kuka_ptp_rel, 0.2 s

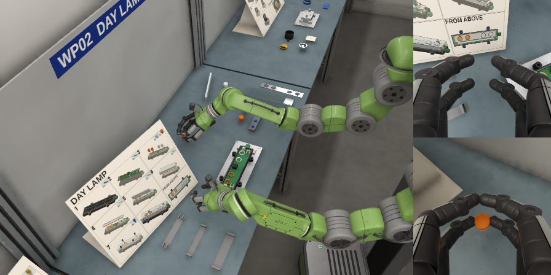R joints 10 20 40 48 40 -69 83, 796 -243 96, 78 18 -60, 22 -98 0, 0, tips 18 -9 143, 18 4 141, -18 17 146, -18 -17 146. L joints 0 10 43 67 63 -97 81, 686 61 117, 54 -54 -64, -71 -71 1, 21, tips 18 19 147, 18 -18 147, -18 -18 146, -18 18 147. Torso joints 663. Base. Camera 568 762 1172, 9 -67 -74, -100 -8 -5

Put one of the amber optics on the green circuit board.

R: PTP_REL {A1 -0.62, A2 -6.26, A3 5.22, A4 4.93, A5 6.30, A6 -6.99, A7 -1.57}
L: PTP_REL {A1 0.00, A2 0.05, A3 -0.04, A4 -0.05, A5 -0.01, A6 0.03, A7 -0.03}
L: GRIP(21.1)
